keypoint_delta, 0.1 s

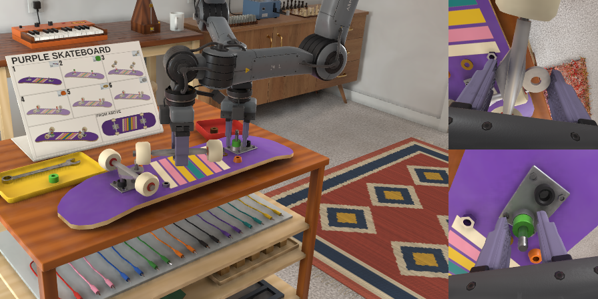R 61 599 1422, 0 100 0, 100 0 -6, 35. L -78 518 1141, 0 100 0, 19 0 -98, 64. Base. Camera 1411, 2 40 91, 100 -4 0

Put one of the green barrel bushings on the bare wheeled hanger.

R500500500495500499505500498 L500499500498499509502499490
